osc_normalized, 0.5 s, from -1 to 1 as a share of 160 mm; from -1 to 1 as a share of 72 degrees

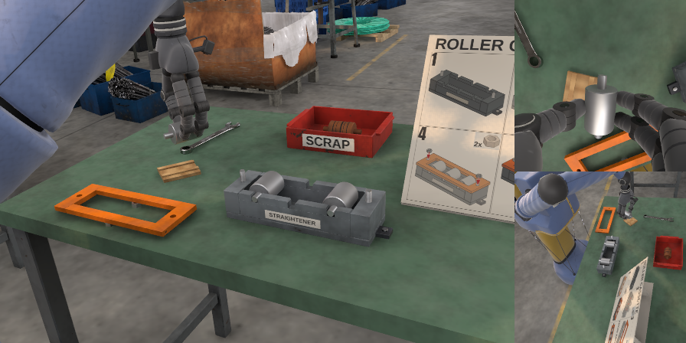R 646 90 969, 0 0 -100, -25 -97 0, 35, tips 0 -29 176, 15 28 178, -15 28 178. Base. Camera 63 -713 1306, 63 65 -42, 69 -72 -8

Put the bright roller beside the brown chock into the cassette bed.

[0.017, -0.729, 0.032, 0.004, 0.001, 0.159, 0.74, 0.000, 0.000, 0.000, 0.000, 0.000, 0.000, 0.000, 0.000, 0.000, 0.000, 0.000, 0.000]
